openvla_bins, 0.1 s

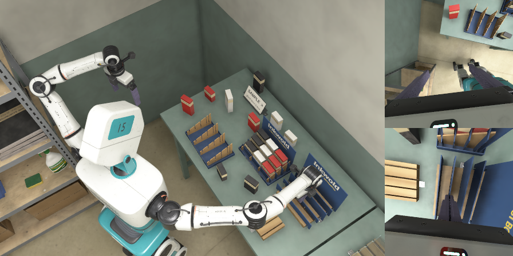R 496 324 1695, 8 53 84, 85 -47 22, 2. L -295 -147 1665, 8 53 84, 78 50 -39, 128. Base. Camera 1716, -8 -53 -84

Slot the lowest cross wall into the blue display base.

119 121 119 128 128 128 0 128 128 128 128 128 128 255 128 128 128
